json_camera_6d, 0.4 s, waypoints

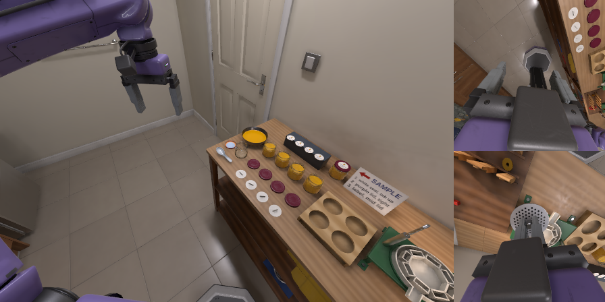R 604 406 337, 1 71 70, -93 -25 27, 13. L -178 -114 431, 0 70 71, 99 8 -8, 94. Base. Camera 708, 0 -70 -71
{"right": {"position": [0.604, 0.406, 0.337], "rotation": [-0.366, 0.656, -0.661, -0.931, -0.250, 0.267], "gripper": 0.013}, "left": {"position": [-0.178, -0.114, 0.431], "rotation": [0.109, -0.707, 0.699, 0.994, 0.078, -0.076], "gripper": 0.094}, "base": [0.000, 0.000, 0.000]}

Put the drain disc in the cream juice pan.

{"right": {"position": [0.629, 0.319, 0.437], "rotation": [0.050, 0.706, -0.707, -0.999, 0.039, -0.032], "gripper": 0.000}, "left": {"position": [-0.178, -0.114, 0.432], "rotation": [0.109, -0.706, 0.700, 0.994, 0.077, -0.077], "gripper": 0.094}, "base": [0.000, 0.000, 0.000]}
